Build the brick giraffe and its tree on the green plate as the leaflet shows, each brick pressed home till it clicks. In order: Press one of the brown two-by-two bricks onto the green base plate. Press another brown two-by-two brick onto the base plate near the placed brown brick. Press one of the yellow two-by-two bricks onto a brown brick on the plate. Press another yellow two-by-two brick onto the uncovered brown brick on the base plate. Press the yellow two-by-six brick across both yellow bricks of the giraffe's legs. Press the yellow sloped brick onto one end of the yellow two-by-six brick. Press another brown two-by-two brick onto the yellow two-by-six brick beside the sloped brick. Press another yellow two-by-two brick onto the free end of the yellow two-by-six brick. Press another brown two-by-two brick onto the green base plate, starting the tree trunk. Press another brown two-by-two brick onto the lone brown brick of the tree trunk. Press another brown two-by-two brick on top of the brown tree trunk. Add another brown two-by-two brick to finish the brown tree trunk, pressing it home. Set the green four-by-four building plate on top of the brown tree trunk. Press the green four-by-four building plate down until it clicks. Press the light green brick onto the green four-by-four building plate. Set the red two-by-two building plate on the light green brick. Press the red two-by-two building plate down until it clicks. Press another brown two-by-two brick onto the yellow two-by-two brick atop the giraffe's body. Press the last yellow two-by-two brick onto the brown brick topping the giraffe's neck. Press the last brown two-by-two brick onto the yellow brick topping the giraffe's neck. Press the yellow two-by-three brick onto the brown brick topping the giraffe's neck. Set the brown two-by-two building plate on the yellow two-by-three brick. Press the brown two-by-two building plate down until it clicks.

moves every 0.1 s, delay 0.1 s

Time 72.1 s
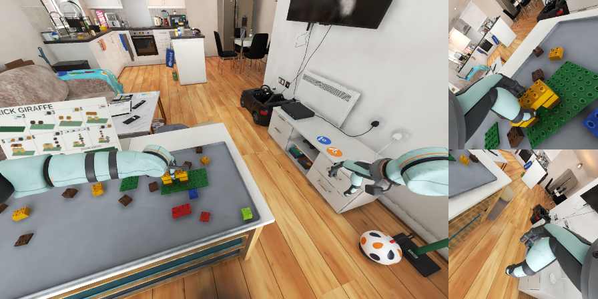C543 R590597317499600500489500599055t513506605i518573606m503574605e633529236 L450619343501600499524499403026t513480604i518441605m503441605e394553283 E500531

L500501499t505464483i499526489m501514495
L500504499
L499508499
L500511499500499500500
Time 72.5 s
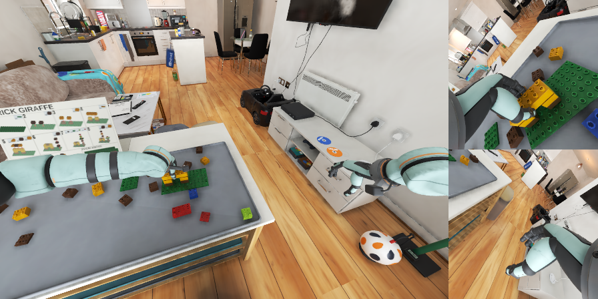C543 R590597318499600500489500599055t513506605i518573606m503574605e633529236 L450619344500600500524500403025t513479604i519442605m504441605e394553283 E500531

L500512499
L500511499
hold
hold
hold
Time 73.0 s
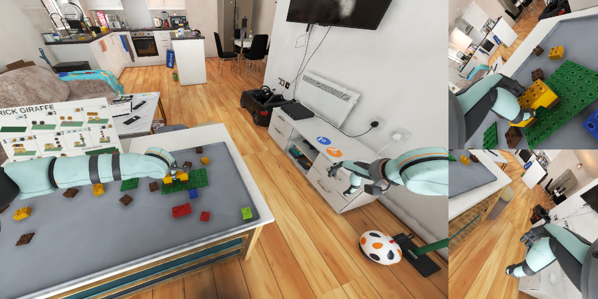C542 R590597318499600500489500599055t513506605i518573606m503574605e633530237 L450620345500600501525501403025t513480604i519443605m504442604e395554284 E500531

L499505498t502480494i499513496m500507498
L499500498t500499500i500500501m500500501
L500499498t500501500i500499500m500499500
L500499498t500501500i500499500m500498500
Lt500501500i500498500m500498500
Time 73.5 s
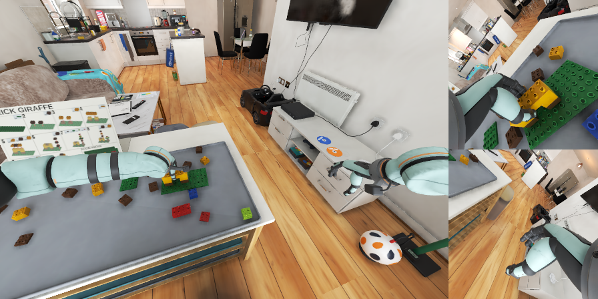C543 R590597318499600500489500599055t513506605i518573606m503574605e633529236 L450620344500600500525500403029t513482604i519441605m504441605e395554283 E500531

L500496498t500502500i500498500m500497500
L500489499t500509500i500491500m500492500
L499483499500502500500t500513500i499486500m500487500
L499481500500507500500t500510500i499489500m500490500
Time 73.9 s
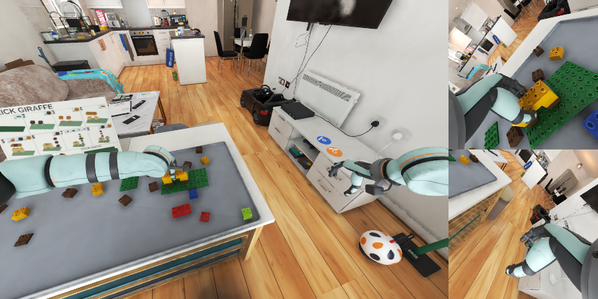C543 R590597317499600500489500599055t513506605i518573606m503574605e633529235 L451618343500600500525500403036t513485604i519437605m504437605e394553283 E500531

L499482500500513500500i499495500
L498485502500517500500
L496488504500518500500
L495492505500517500500
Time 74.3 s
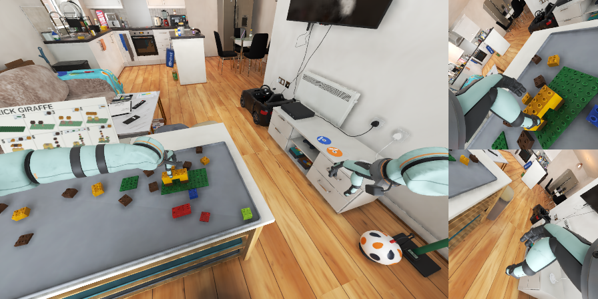C543 R590597317499600500489500599055t513506605i518573606m503574605e633529235 L450611344500600500507500400055t513494604i518427605m504427605e391549280 E500531

L495494505500517500500
L495496506500518500500e496496496
L495497507500518499500
L495498507500517499500
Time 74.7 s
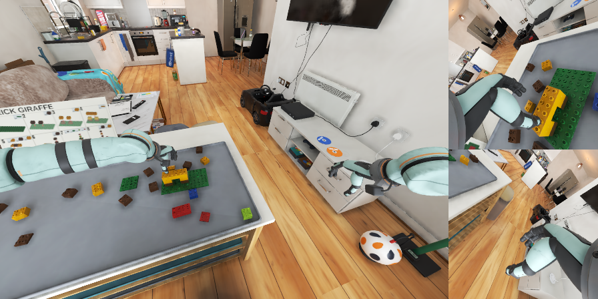C543 R590597317499600500489500599055t513506605i518573606m503574605e633529236 L448609347500600499480499402055t513495604i518427605m504427605e388547277 E500531

L495500506500517500500
L495501506500518500500
L495501506500518500500
L495501507501518500500
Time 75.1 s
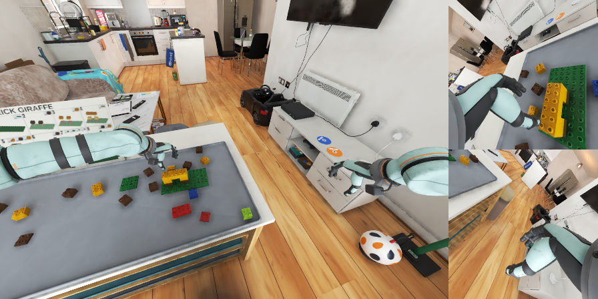C543 R590597317499600500489500599055t513506605i518573606m503574605e633529235 L446609350500600499455499411055t513495604i518427605m504427605e387547276 E500531

L495501506501518500500
L495501506500518500500
L496502506500518501500
L496503506501518501500
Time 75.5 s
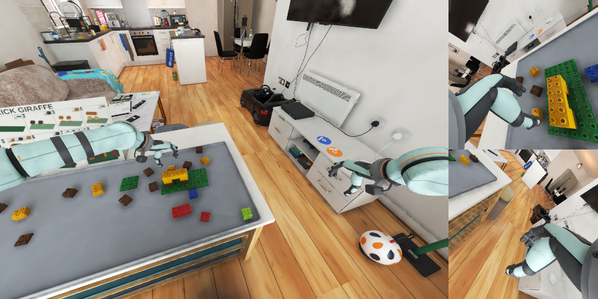C543 R590597317499600500489500599055t513506605i518573606m503574605e633529235 L444610354500600499432500426055t513495604i518427605m504427605e389550277 E500531

L496502506501517500500
L495503506500517500500
L495504506500518500500
L495505506501518500500
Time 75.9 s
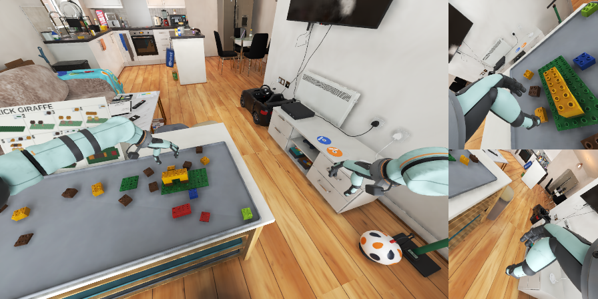C543 R590597317499600500489500599055t513506605i518573606m503574605e633529235 L442611357500600499415499447055t513495604i518427605m504427605e392556280 E500531

L496506506501517500500
L497509504500517500500
L497511503500515501500
L498511501500509501500
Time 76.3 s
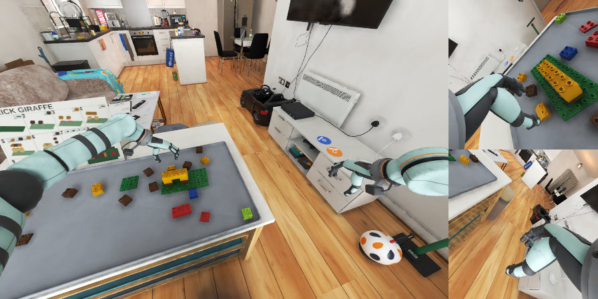C543 R590597317499600500489500599055t513506605i518573606m503574605e633529235 L441615360500600500404500472055t513495604i518427605m504427605e400562286 E500531

L500510499
L500505498501500500500
hold
hold
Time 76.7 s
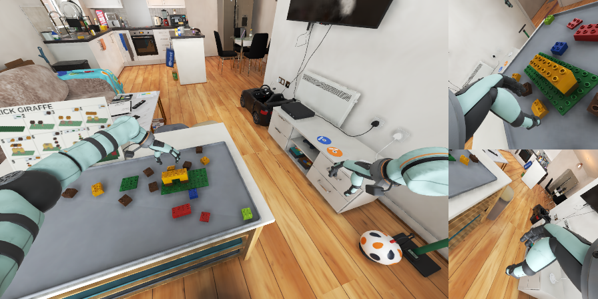C543 R590597317499600500489500599055t513506605i518573606m503574605e633529235 L440620360500600500402500480055t513495604i518427605m504427605e404564287 E500531

hold
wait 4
L501498498
hold
L500499499
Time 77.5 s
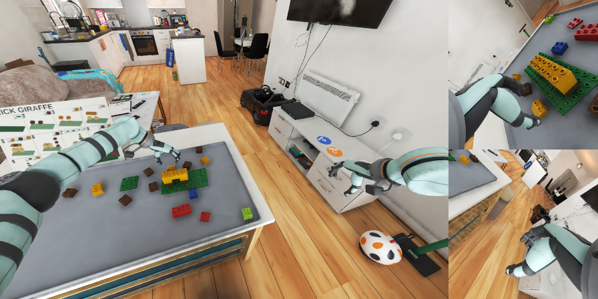C543 R590597317499600500489500599055t513506605i518573606m503574605e633529235 L440620360500600500402500479055t513495604i518427605m504427605e404564287 E500531

hold
L500503499t500493500i500506500m500505500
L500511499t500487500i500512500m500511500
L499518499i500512500m500512500
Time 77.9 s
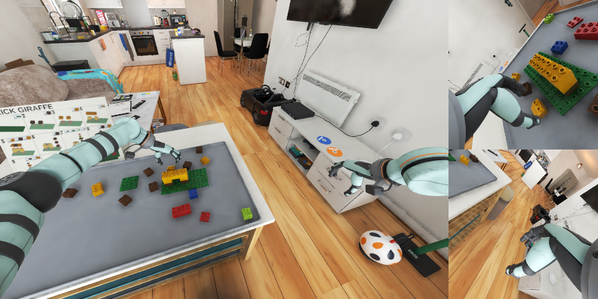C543 R590597317499600500489500599055t513506605i518573606m503574605e633529235 L441621360500600500402500479050t513492604i518430605m504429605e404565287 E500531

L499520499499500500500t500495500i500502500m500501500e512508504
L500516499t501483496i499510498m500504499
L500509499t500498500i500502500m499503500
L500505498t501491498i500508498
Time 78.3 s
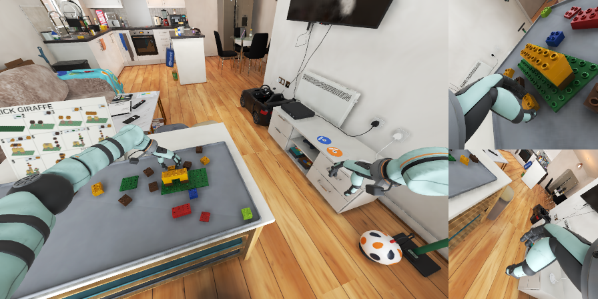C543 R590597317499600500489500599055t513506605i518573606m503574605e633529235 L441629360500600499402500479029t513479604i517439605m504437604e407568288 E500531

Lt502483495i500515496m500506499
Lt502480494i500515496
Lt502481495m501507499
Lt501485496i499512498m500505499
Lt501488497i499510498m500504499
Lt500492498i499508499m500502499
Lt500495499i500506499
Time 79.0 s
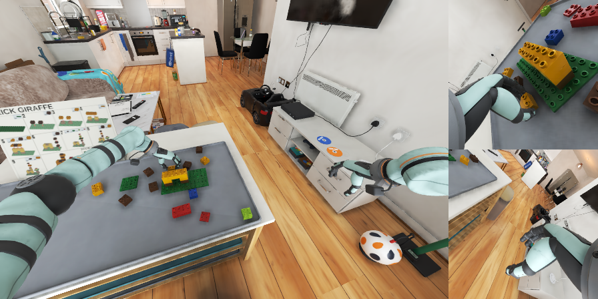C543 R590597317499600500489500599055t513506605i518573606m503574605e633529235 L441630360500600499402500479027t513480604i518440605m504439605e408569289 E500531

Lt500497500i500504500m500501500
L499495499t500499500i500503500m500500501
L499488499500498500500
L499482498501493500500t500499500i500502500
L499480498501487500500m500500499
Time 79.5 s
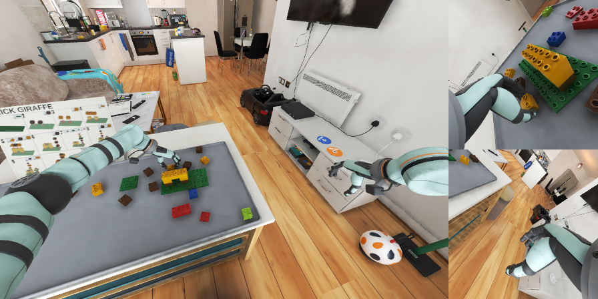C543 R590597317499600500489500599055t513506605i518573606m503574605e633529235 L441627360500600499403500477029t512482604i518440606m504439606e407568288 E500531

L500482497500484500500t501500500i500501499
L500483496500483499500
L500485496500483499500
L500486496500483500500t500496499i500502500m500501500
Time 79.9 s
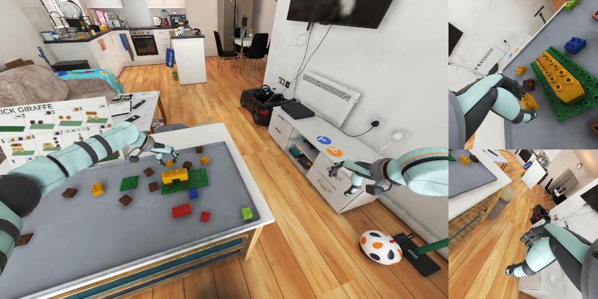C543 R590596317499600500489500599055t513506605i518573606m503574605e633529235 L440620360500600500411500454031t513483604i518440605m504439605e398563284 E500531

L500487496500483500500t500491499i500504500m500502500
L501487495500484499500t501488498i499507499m500503500e491482495
L501487495500484499500t501490498
L500488494500483500500t501493499
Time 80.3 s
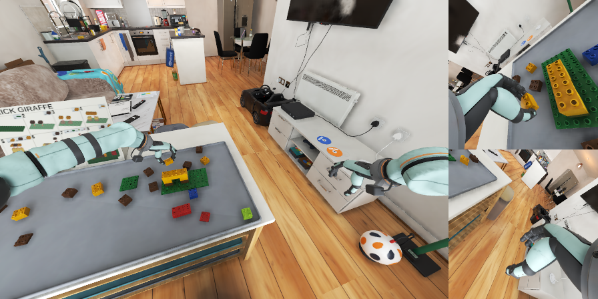C543 R590596317499600500489500599055t513506605i518573606m503574605e633529235 L441615358500600500426500433028t513480604i518440605m504439605e392555280 E500531

L500489493500483500500t500495499i500505499
L501489493500483500500t500497499i500504499
L501490493499483500500t500498500m500501500
L501490492499483500500t500498500i500502500
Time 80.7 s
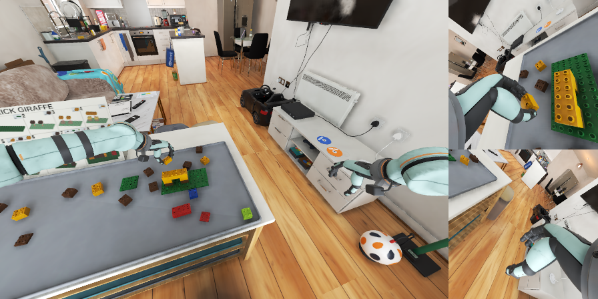C543 R590597317499600500489500599055t513506605i518573606m503574605e633529235 L441611356500600500446500416029t513481604i517441605m504440605e389547278 E500531

L501490491500483500500t500498500
L502491491500482500500
L502492490500482500500t500498500
L501492490500483500500
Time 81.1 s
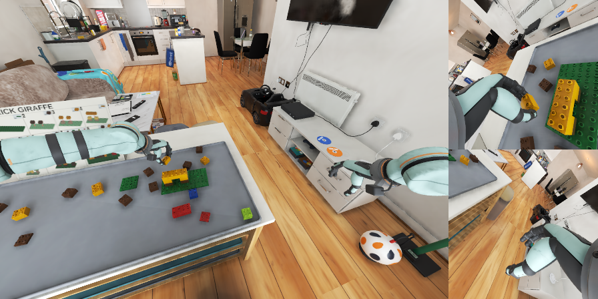C543 R590597317499600500489500599055t513506605i518573606m503574605e633529235 L442607352500600500470500405029t513482605i517441606m504440605e388543276 E500531

L501492489500483499500
L502493488500483499500t500498500i500501500
L502493488500483500500
L502493487500483500500
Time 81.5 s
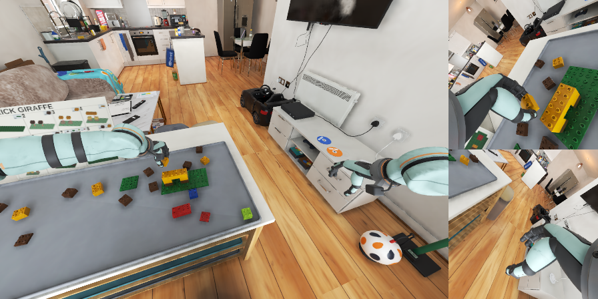C543 R590597317499600500489500599055t513506605i518573606m503574605e633529235 L443604348500600500496500400030t513483605i517441606m504440605e387540276 E500531

L502497487500483500500
L502504488500484500500
L502508491500488500500
L500510495e505502505
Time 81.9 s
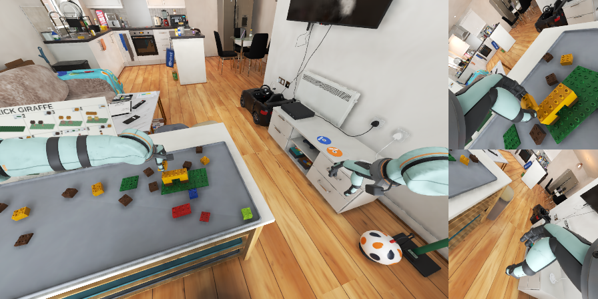C543 R590597317499600500489500599055t513506605i518573606m503574605e633529236 L444605343500600501520501402030t513482605i517440606m504440605e389540277 E500531

L499507498499499500500
L500502499
L500500499500500500500
hold
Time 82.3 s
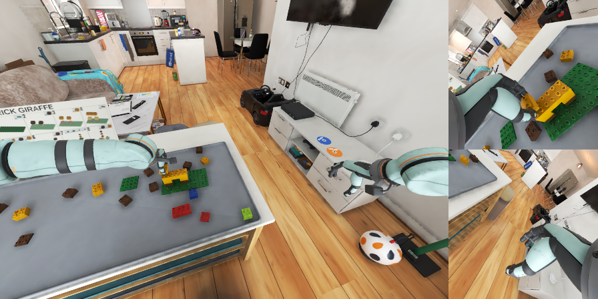C543 R590597318499600500489500599055t513506605i518573606m503574605e633529236 L444608342500600500523500403030t513482605i517440606m504440605e390540278 E500531

hold
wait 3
L500504499499499499500
L500509499498498499500
L500509499
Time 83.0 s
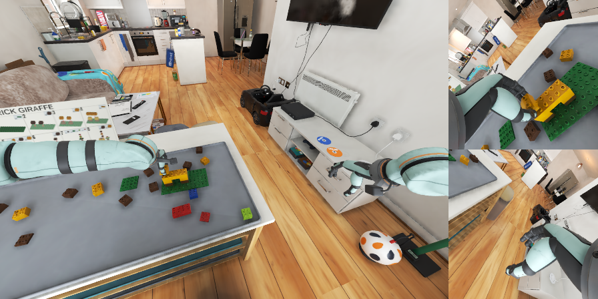C543 R590597318499600500489500599055t513506605i518573606m503574605e633529236 L444610342501600499524499403030t513482605i517440606m504440605e390541279 E500531

L500507499
L500505499
L500503499
L499501499
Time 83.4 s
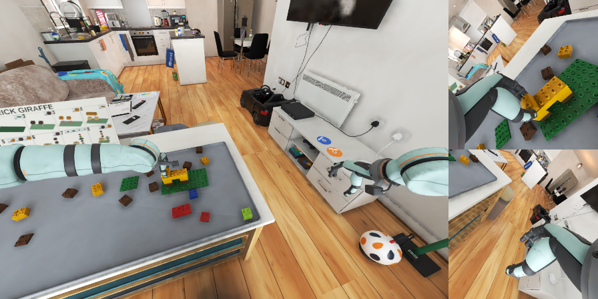C543 R590597317499600500489500599055t513506605i518573606m503574605e633529236 L444613342501600498524498403030t513482605i517440606m504440605e391543280 E500531

L499500499
L499500499
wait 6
L499500499
hold
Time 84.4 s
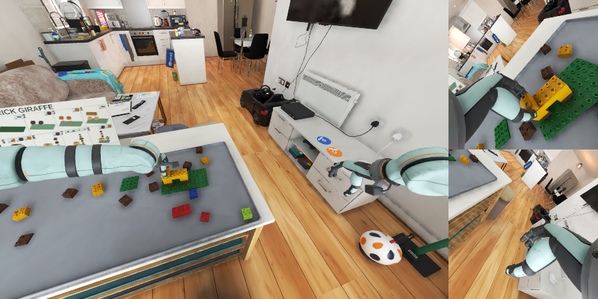C543 R590597318499600500489500599055t513506605i518573606m503574605e633529236 L444614342501600498524498403030t513482605i517441606m504440605e391544280 E500531

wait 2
Lt501489497i500506498m500502499
Lt502476493i500515496m500507498
Lt504464485i499523492m500511496
Lt505462482i499525490m500513495
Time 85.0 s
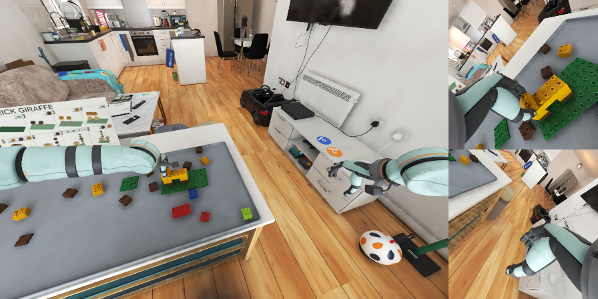C543 R590597318499600500489500599055t513506605i518573606m503574605e633529236 L444614342501600498524498403027t513480604i518441605m503441605e391544280 E500531

L500500499t505462482i499526490m500514495
L500503499i500527489
L499506499
L499509499
